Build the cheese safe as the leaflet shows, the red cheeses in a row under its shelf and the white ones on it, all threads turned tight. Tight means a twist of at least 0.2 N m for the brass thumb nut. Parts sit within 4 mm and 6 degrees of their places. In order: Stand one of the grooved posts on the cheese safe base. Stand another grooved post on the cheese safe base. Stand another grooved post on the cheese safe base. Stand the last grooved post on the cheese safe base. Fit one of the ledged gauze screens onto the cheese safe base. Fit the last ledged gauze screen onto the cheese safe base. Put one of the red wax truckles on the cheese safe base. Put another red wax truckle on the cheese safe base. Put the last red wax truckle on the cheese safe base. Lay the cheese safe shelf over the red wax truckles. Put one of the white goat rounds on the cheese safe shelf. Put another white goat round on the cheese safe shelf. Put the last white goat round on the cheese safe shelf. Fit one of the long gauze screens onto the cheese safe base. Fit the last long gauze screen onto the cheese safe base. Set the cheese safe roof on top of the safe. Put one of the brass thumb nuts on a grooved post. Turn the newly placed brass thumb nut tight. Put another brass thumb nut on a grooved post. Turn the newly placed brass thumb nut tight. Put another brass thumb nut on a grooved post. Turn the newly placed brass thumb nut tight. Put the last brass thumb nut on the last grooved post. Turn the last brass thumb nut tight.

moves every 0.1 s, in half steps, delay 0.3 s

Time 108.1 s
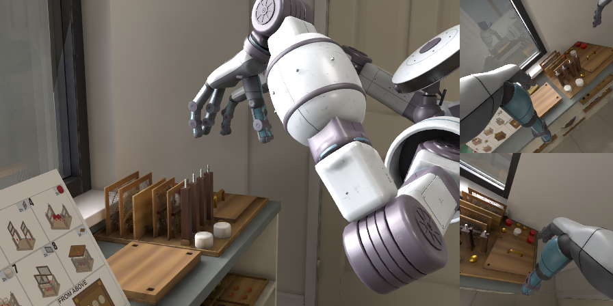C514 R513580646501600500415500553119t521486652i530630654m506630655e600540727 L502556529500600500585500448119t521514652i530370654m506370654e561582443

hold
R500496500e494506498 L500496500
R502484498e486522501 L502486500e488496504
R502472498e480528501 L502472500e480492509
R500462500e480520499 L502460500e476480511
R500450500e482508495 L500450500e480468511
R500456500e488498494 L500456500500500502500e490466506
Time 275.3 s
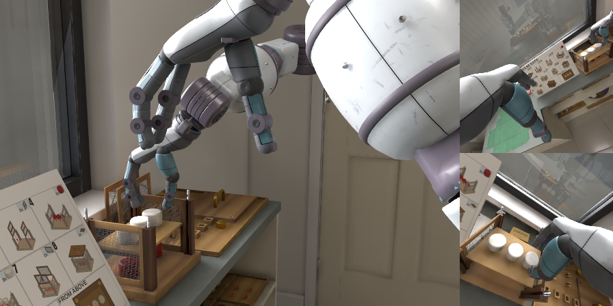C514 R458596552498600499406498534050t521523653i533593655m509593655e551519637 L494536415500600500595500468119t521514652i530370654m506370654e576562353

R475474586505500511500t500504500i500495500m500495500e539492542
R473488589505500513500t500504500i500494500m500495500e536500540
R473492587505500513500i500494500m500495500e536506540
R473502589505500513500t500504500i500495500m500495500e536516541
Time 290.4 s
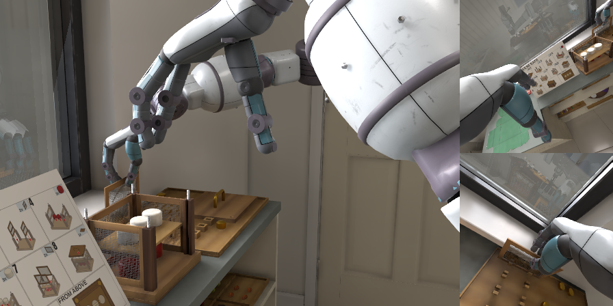C514 R431606612496600503406496533016t521540653i534576654m510577655e561530652 L494536415500600500595500468119t521514652i530370654m506370654e576562353

Rt500505500i500496500m500495500
Rt500504500i500496500m500496500
Rt500504500i500496500m500496500
Rt500504500i500496500m500495500
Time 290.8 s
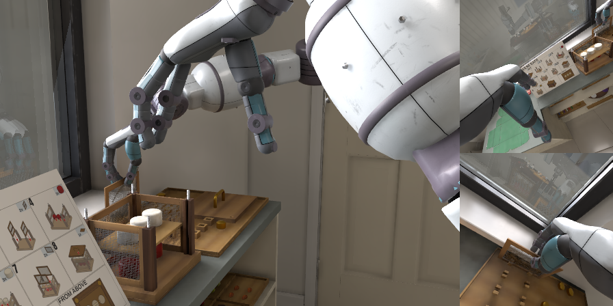C514 R431606612496600503406496533009t521544653i534574654m509572654e561530652 L494536415500600500595500468119t521514652i530370654m506370654e576562353

Rt500499500i500496500m500501500
Ri500496500
Rt500503499i499500500m500498499
Rt501510497i499499499m500495498
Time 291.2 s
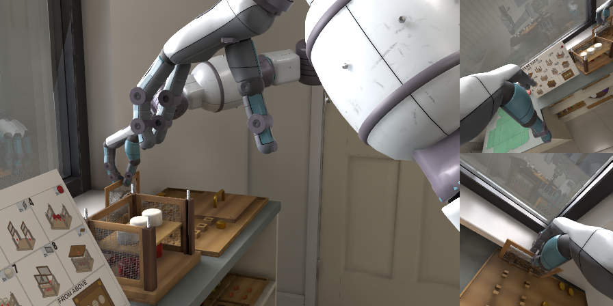C514 R431606612496600503406496532001t521547654i534569654m509568655e561530652 L494536415500600500595500468119t521514652i530370654m506370654e576562353

Rt501515495i499497498m500492497
Rt502516495i499494498m499492497
R498500501i499494498
R497498499
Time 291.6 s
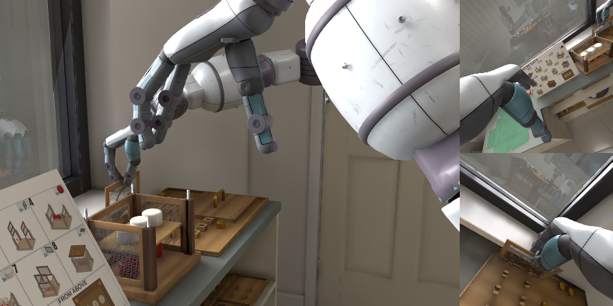C514 R431606612496600503406496533000t521547653i533568654m509568654e561530652 L494536415500600500595500468119t521514652i530370654m506370654e576562353

R497492499
R498488501e502490499
R501484502e502486499
R500484500
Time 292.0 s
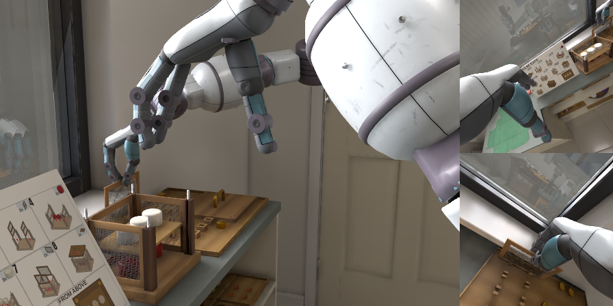C514 R430606612496600503405496532000t521548653i534568654m509568655e561530651 L494536415500600500595500468119t521514652i530370654m506370654e576562353

R500488500
hold
R500500500
hold
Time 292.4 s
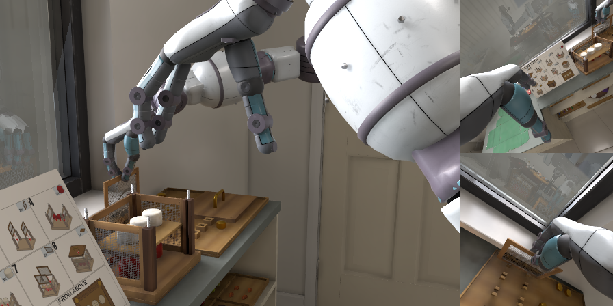C514 R430602612496600503406496532000t521548653i534568654m509568655e561528651 L494536415500600500595500468119t521514652i530370654m506370654e576562353

hold
R500474500
R500444500
R501410497e510458498
R506390493e514446497
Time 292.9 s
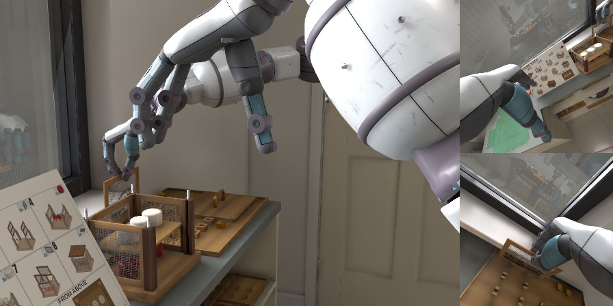C514 R430601612497600503406496532000t521548653i534568654m509568655e561527651 L494536415500600500595500468119t521514652i530370654m506370654e576562353

R511378478e509440490
R519384462e510440487
R527392439e512442487
R539412420t501514496m500492496e506448483
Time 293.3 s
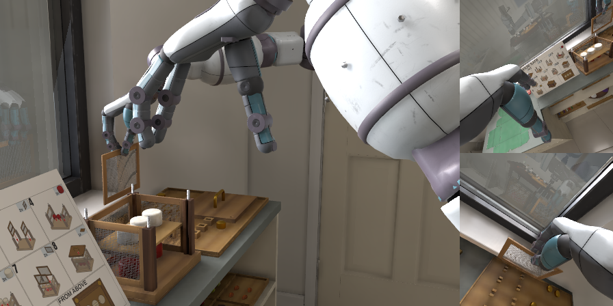C514 R431582611496600503406495533000t521548653i534568654m509567655e563520651 L494536415500600500595500468119t521514652i530370654m506370654e576562353

R549436402502500499500e502450478
R552458390e496456474
R555480385e491466471
R556494384e485472467
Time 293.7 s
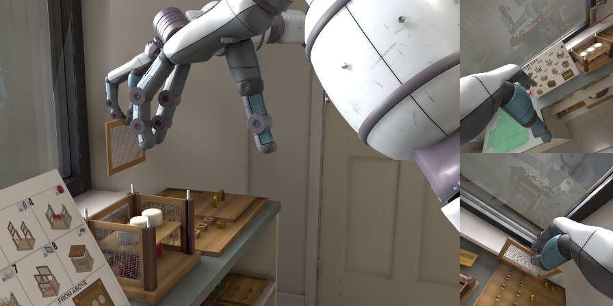C514 R438561597496600503406495533000t521548653i534568654m509567655e565508648 L494536415500600500595500468119t521514652i530370654m506370654e576562353

R558502383e480474463
R558500383e478472457
R558502382501500497500e473474450
R558502382e471474445
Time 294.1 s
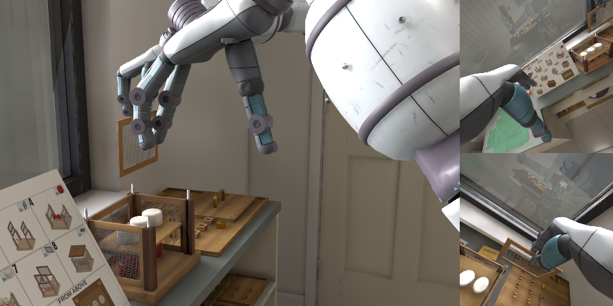C514 R450557573495600504406494533000t522548654i534568654m510567655e564500642 L494536415500600500595500468119t521514652i530370654m506370654e576562353

R556508384e471478445
R551512393e472478442
R538520420
R526524448
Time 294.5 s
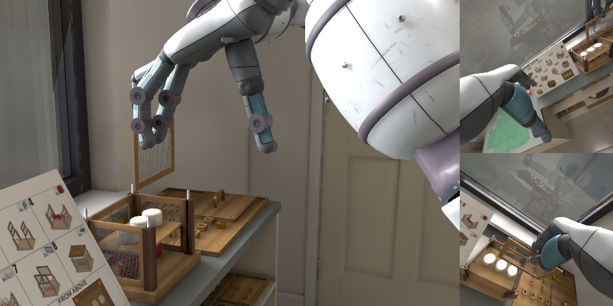C514 R464557545496600505406494533000t522548654i534568654m510567655e557493629 L494536415500600500595500468119t521514652i530370654m506370654e576562353

R514520475
hold
hold
R500500500
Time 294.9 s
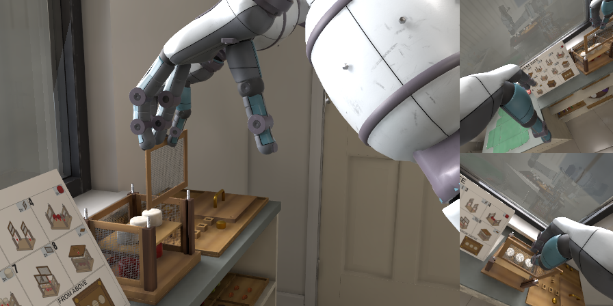C514 R470562532496600505406495533000t522548654i534568654m510567655e553492622 L494536415500600500595500468119t521514652i530370654m506370654e576562353

hold
hold
R498506501500498500500
R499514503499496498500
